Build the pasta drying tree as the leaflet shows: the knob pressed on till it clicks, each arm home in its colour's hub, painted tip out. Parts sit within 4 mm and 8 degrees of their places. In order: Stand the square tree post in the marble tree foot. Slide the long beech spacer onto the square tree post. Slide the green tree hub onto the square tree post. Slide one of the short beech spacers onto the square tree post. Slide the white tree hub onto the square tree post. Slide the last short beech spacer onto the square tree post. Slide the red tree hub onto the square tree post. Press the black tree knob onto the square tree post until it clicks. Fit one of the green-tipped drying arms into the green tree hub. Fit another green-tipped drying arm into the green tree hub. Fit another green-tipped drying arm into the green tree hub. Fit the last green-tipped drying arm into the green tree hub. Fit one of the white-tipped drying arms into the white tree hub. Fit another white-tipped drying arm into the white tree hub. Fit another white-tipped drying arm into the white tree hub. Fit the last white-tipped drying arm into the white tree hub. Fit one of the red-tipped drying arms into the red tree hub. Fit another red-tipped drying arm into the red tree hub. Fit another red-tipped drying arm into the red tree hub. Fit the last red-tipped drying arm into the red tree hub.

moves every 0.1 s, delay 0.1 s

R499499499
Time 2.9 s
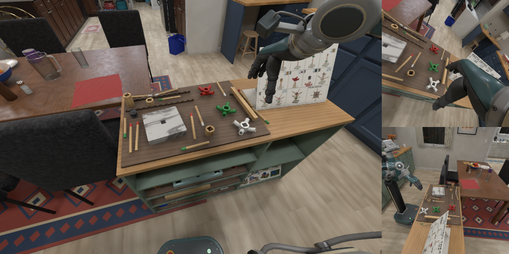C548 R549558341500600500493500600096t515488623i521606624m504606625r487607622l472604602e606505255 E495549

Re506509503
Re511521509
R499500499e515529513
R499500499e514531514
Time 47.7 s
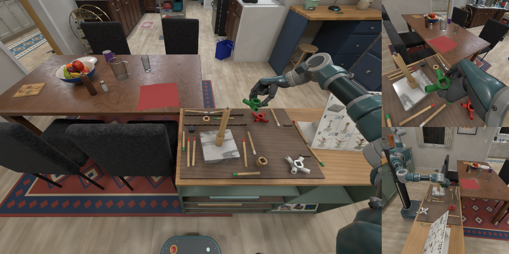C549 R566600373463589472440500580020t516522624i514569625m507545562r490543556l478541551e606561286 E500550

R447463469500487500500
R448466468500489501500e500488502
R450468469500490501500
R460483475499493500500
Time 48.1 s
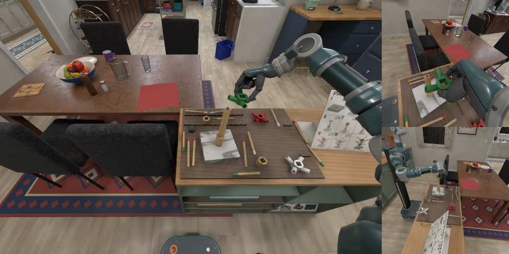C549 R546585362469589467426500567020t516522624i514569625m507545562r490543556l478541551e606557286 E500550

R472500482499496500500
R486507490t502538485
R494504496500499501500
hold
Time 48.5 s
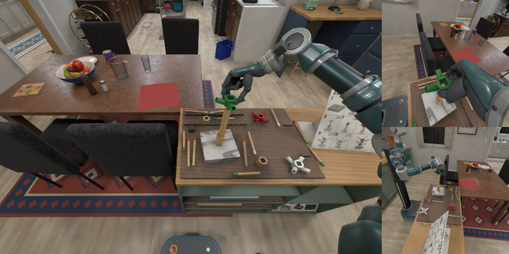C549 R534582354472589464422501562020t516522624i514569625m507545562r490543556l478541551e606556287 E500550

hold
hold
R500502499501498500500
R501504500501497500500
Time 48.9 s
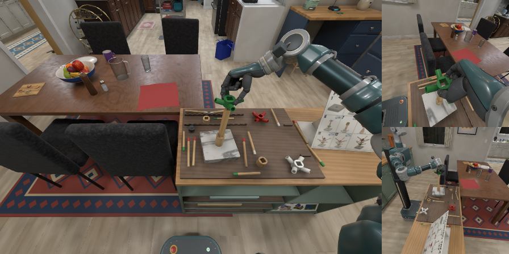C549 R534582354472589464421500562020t516522624i514569625m507545562r490543556l478541551e606556287 E500550

R501507500501497500500
R499508500
R499509499
R499509499
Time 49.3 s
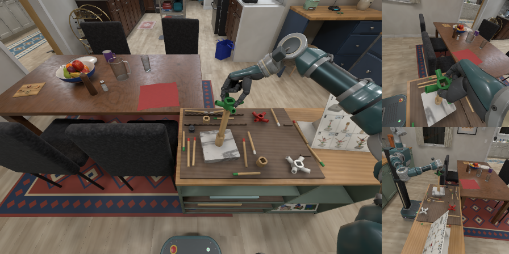C549 R534586355473589464419499559020t516522624i514569625m507545562r490543556l478541551e605557287 E500550

R499509498
R498512498
R499524499
R499537499
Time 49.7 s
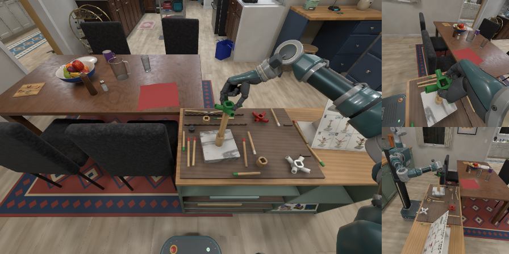C549 R534590355473589464419499559020t516522624i514569625m507545562r490543556l478541551e605559287 E500550

R500546499t501538486e499515499
R499547499e499514498
R499546499
R499546499
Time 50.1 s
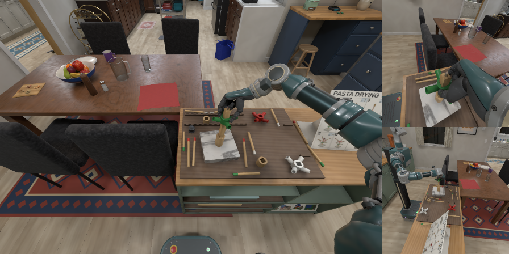C549 R534609355472589464419499559020t514522624i514569625m507545562r490543556l478541551e605565286 E500550

R499547499500501499500
R499545499
R499534499
R499521499
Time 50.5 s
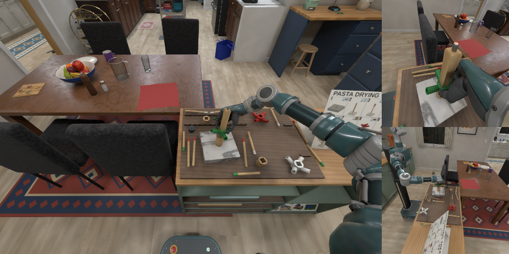C549 R534627355473589463420500559020t513522624i514569625m507545562r490543556l478541551e603573286 E500550

R499508499t505538485
hold
R500502498
hold
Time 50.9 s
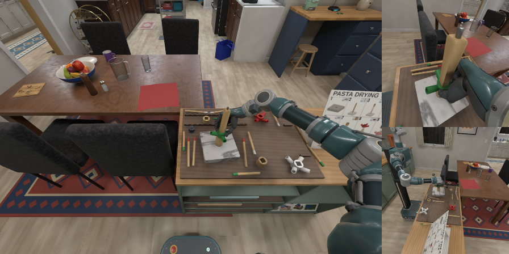C549 R534630355473589464420499559020t514522624i514569625m507545562r490543556l478541551e603575287 E500550

hold
Rt501520495i503479494
Rt499500500i500499500
Rt500499500i500501500
Rt500499500i500502500
R499501498t500499500i500501500
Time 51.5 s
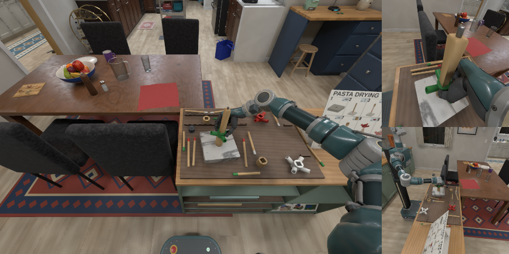C549 R534631355473589464420500559024t514520624i514572625m507545562r490543556l478541551e603575286 E500550

Rt500498500i500502500
Rt500492500i500508500m500499504r500500503l500500502
Rt501491500i501511500m500498507r500499504l500499503
Rt501493500i501508500m500499509r500498507l501497504
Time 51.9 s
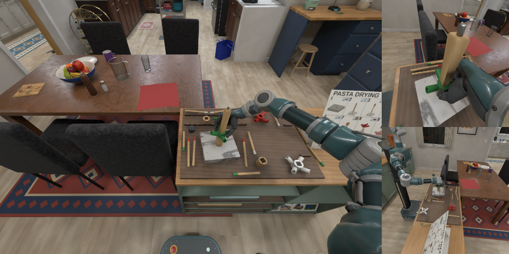C549 R534631355473589464420500559030t514515624i514577626m507544564r490542557l478541552e603575286 E500550

Rt501498500l501498505
Rm500501505r500500504l500500503
Rr500500502l500500503
R502491503r500500502
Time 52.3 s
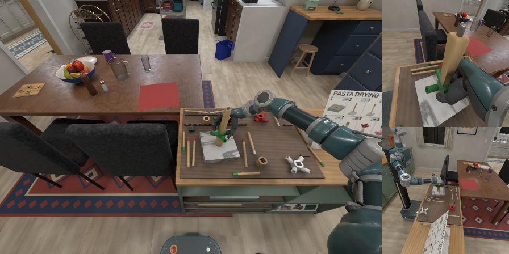C549 R534631355473589464420500559037t515511624i515583626m507543573r490541563l478540557e603575286 E500550

R506476510e498489507
R518468514500501500500r500500502l501500502e500485506
R534472514499503501500r500499501e504486500
R548487504499507502500
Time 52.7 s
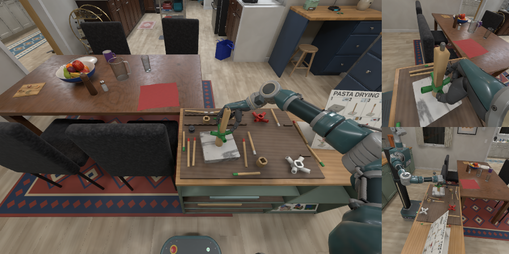C549 R539622359472589464420500560037t516511624i515583626m507544574r490541566l479539559e603572287 E500550

R555505488498510502500
R557518473497511502500
R555522468497512502500
R553523468497512503500
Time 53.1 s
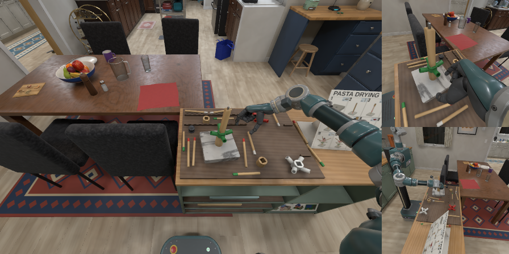C549 R561624354464587465429499570037t516511624i515583626m507544574r490540566l479539560e610570277 E500550

R553524468497512503500
R551526468497511502500
R548527468497509502500e510496475
R534530472498506502500
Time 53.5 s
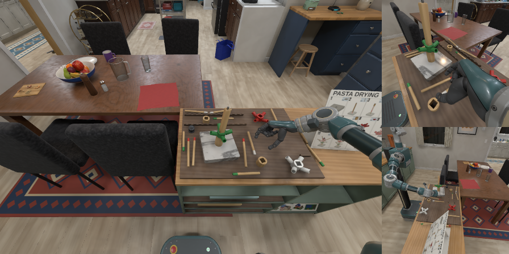C549 R581635342455584468442499581037t516511624i515583626m507544574r490540566l479539560e617570262 E500550

R515531480499503501500
R500525488499501500500
R496513495
hold
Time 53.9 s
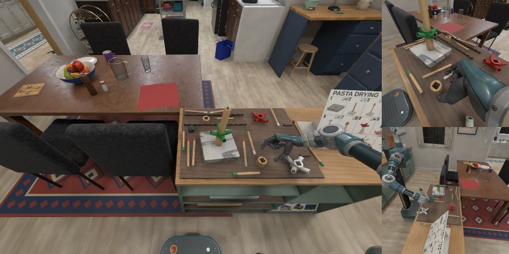C549 R587646335452582469445500583037t516511624i515583626m507544574r490540566l479539560e618571257 E500550

hold
hold
R491509493
R484520489
R484525489
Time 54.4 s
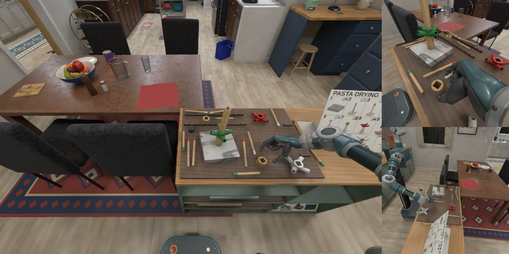C549 R585648333453582469445500583037t516511624i515583626m507544574r490540566l479539560e618571257 E500550

R491522494
R496513497
R498505498
hold
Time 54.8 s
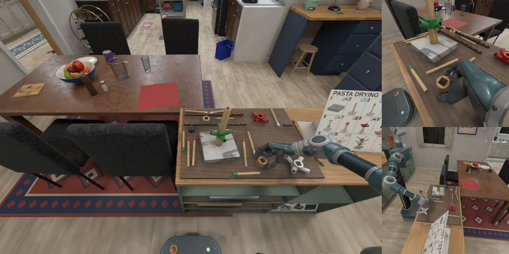C549 R582656331453582469445500583037t516511624i515583626m507544574r490540566l479539560e618575257 E500550

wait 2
Rt500505500i500495500
hold
Ri500495500
Rt500504500i500495500
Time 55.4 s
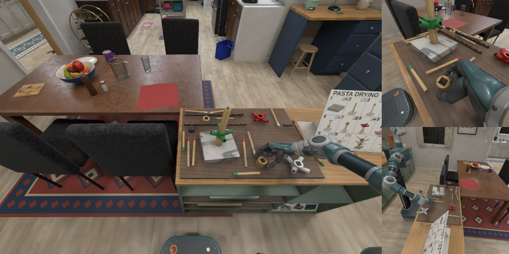C549 R582656331453582469445500583031t516515624i515579626m507544574r490540566l479539560e618575257 E500550

Ri500495500
Rt500503500i500495500
Rt500504500i500495500
Ri500494500
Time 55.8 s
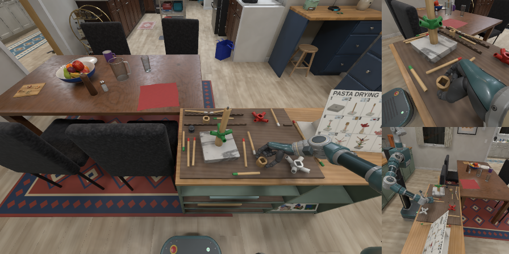C549 R582656331453582469445500583025t516518624i515573626m507544574r490540566l479539560e618575257 E500550

Rt499504500i500494500
Rt500507499i501492498l500500499
Rt501523494i503478493m500500497r500501498l500500498
Rt503536488i505466486r500500497l500500497
Rt504539485i506464484m500500497r500500497l501500497
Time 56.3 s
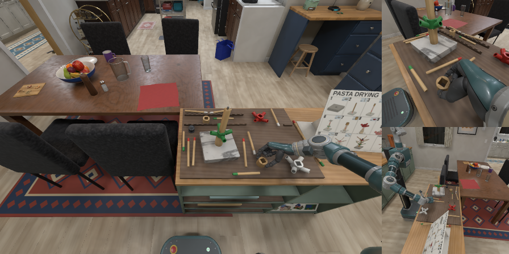C549 R582656331453582469445500583021t515521624i515569625m507544572r490540565l479539559e618575257 E500550

Rt504539485i505463483m500500497r500500497
Rm500500497r500500497l501501498
Rm500500497r500500497l500500498
Rt505538485i505462483m500500497r500500497l500500498
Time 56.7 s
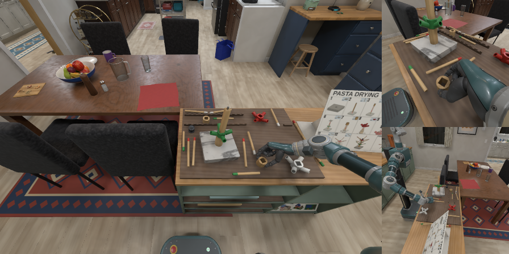C549 R582656331453582469445500583020t515522624i516570625m507544569r490540561l479540556e618575257 E500550

R499497499m500500497l500500498
R499486500m500500497r500501497l500501498
R498472502
R494457510500501500500m500501498l500501498
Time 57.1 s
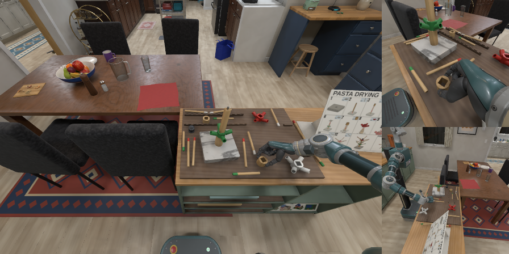C549 R582653331453582469445500584020t515522624i516570625m507544565r490540558l479540553e618574256 E500550

R490448519500502500500
R486445529500503500500m500501498r499501499l500501499
R483446535500504500500e497490515
R481447538500504500500e495490520
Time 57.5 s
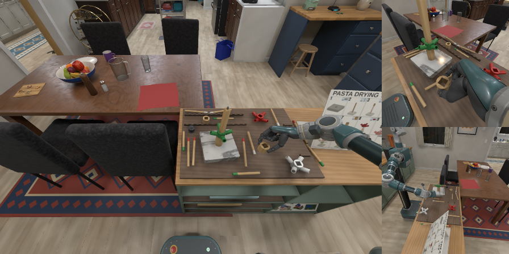C549 R579633340452582470448500585020t515522624i516570625m507545563r490541557l478541551e619569256 E500550

R480448538501505500500t505538485r500502499
R476449533501505500500
R471448528500505501500
R464448519500505501500
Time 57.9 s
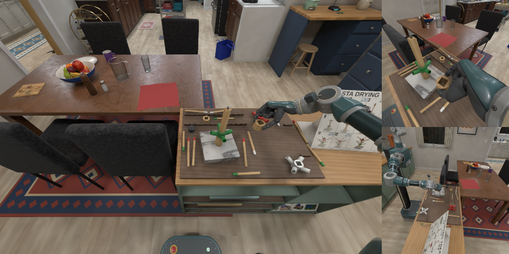C549 R570612355450583474453500588020t516522624i516570625m507545562r490543556l478541551e617565264 E500550

R458449511500505500500
R451452501500504500500
R448454494500504500500e498485507
R448459488
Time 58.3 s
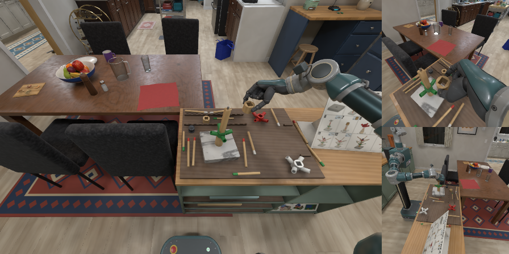C549 R554592359449583477459500591020t516522624i516569625m507545562r490543556l478541551e616561270 E500550

R451464487500502500500
R460482489
R472498493500501501500
R486505495
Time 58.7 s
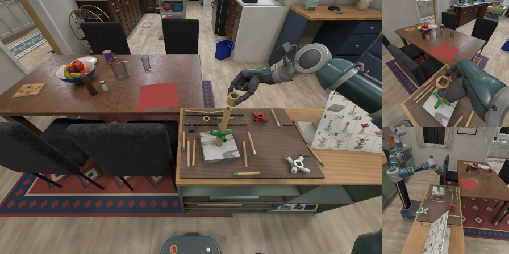C549 R536582355449583478461501592020t516522624i516569625m507545562r490543556l478541551e614556274 E500550

hold
R498500498
hold
hold
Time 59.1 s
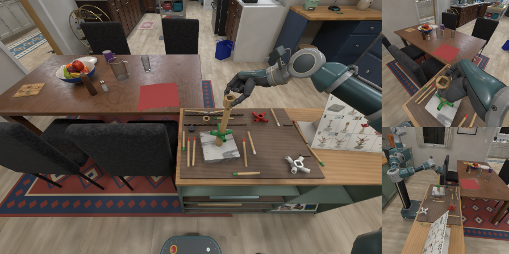C549 R534583354448583478462500592020t516522624i516569625m507545562r490543556l478541551e614557274 E500550

hold
hold
R500500499t506539485
hold
hold
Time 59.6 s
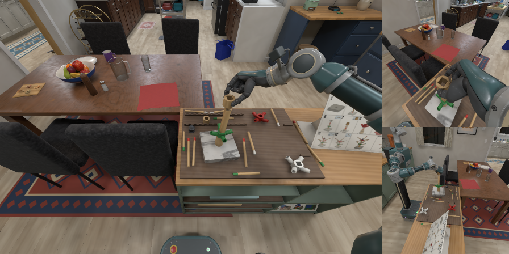C549 R534583355448583478462500592020t517522624i516569625m507545562r490543556l478541551e614557274 E500550

hold
R500502500501499498500
R502505501501497497500
R502507501501497498500t502539485i506463484
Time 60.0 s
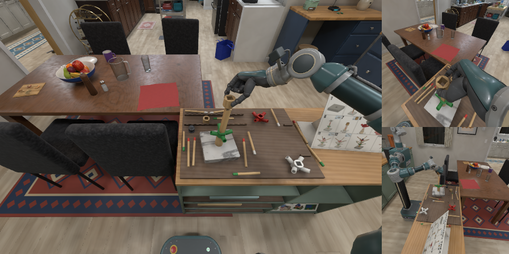C549 R535584355449584478461500592020t519522624i516569625m507545562r490543556l478541551e614557274 E500550

R500508500
R499509499
R499509498
R499509498
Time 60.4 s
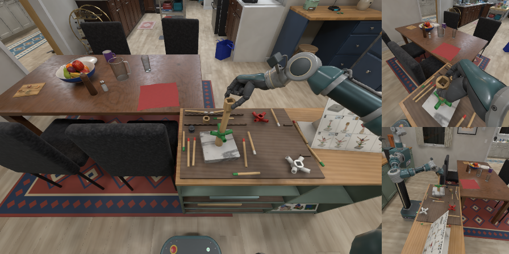C549 R535587355451584477459500591020t519522624i514569625m507545562r490543556l478541551e614558274 E500550

R499512499
R498525499t501539485
R498539499e500510498
R499548499e499513499
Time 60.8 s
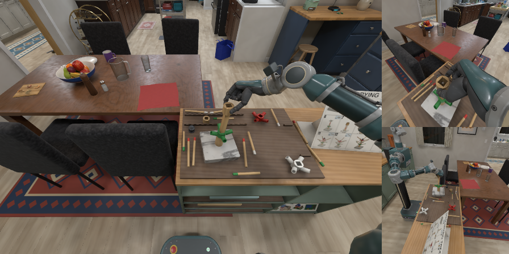C549 R535595355451584477459500591020t518522624i514569625m507545562r490543556l478541551e614560274 E500550

R499549499e499515498
R499550499e497516501
R499547499t501539485
R499536499
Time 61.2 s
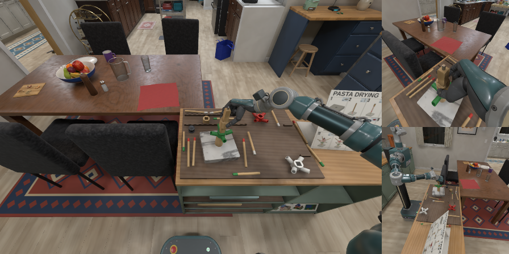C549 R535615355450584477459500591020t518522624i514569625m507545562r490543556l478541551e613566274 E500550

R499522498
R499509499501501499500
hold
hold
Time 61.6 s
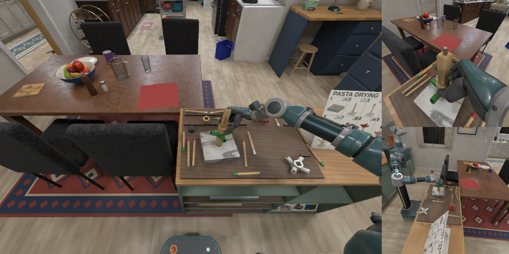C549 R535623356450584478459499591020t517522624i514569625m507545562r490543556l478541551e612569274 E500550

hold
Rt500530490i505471489
Rt500511498i502490498
Rt500499500i500501500
Rt500499500i500501500
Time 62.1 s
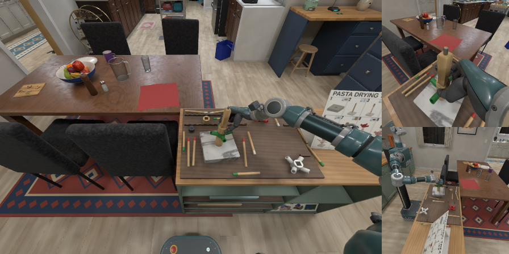C549 R535623356451584479459499591022t518521624i514570625m507545562r490543556l478541551e612569275 E500550

Rt499499500i500502500
Rt499499500i500502500
Rt499495500i500505500m500499502r500499501l500499501
Rt498490500i500511500m500499506r500499502l500499504
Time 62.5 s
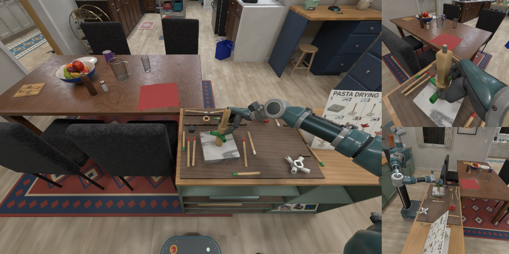C549 R535624355451584478459500591025t517519625i514573625m507545562r490543556l478541551e612569274 E500550

Rt498492500i500509500r500498506l500499503
Rt499496500m500500506r500499504l501499506
Rt499500500m500500506r500497504l501499504
Rr500498503l501499504
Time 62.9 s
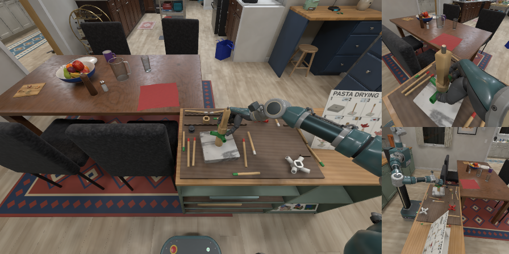C549 R535624355451584478459500591038t516511625i514582625m507544569r490541561l478540556e612569274 E500550

R500496499i501500500m500500504r500499503
R507484502r500500502
R516471506500498500500r500500502
R529468508500489500500r500500502
